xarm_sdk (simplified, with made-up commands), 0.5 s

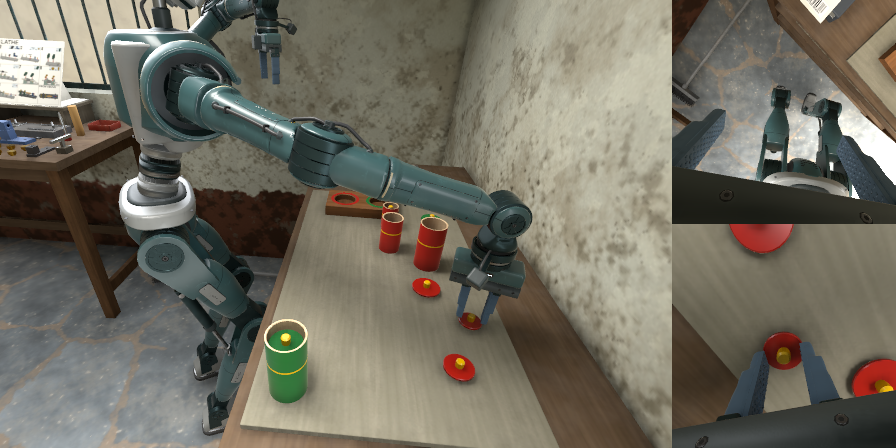R 435 -658 862, -1 -1 -100, -66 75 0, 32. L 313 163 1160, 0 0 -100, 0 -100 0, 110. Base. Camera -18 -962 1321, 40 76 -51, 90 -44 4
right.set_servo_cartesian([435.1, -658.5, 861.8, -180.0, -0.6, -138.8])
right.set_gripper_position(248)
left.set_servo_cartesian([312.9, 163.4, 1160.1, 179.9, 0.0, 0.1])
left.set_gripper_position(850)
base.move(0.0, 0.0, 0.0)

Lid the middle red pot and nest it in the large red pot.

right.set_servo_cartesian([435.4, -658.5, 858.6, -180.0, -0.6, -138.8])
right.set_gripper_position(1)
left.set_servo_cartesian([312.9, 163.3, 1160.2, 179.9, 0.0, 0.1])
base.move(0.0, 0.1, 0.0)
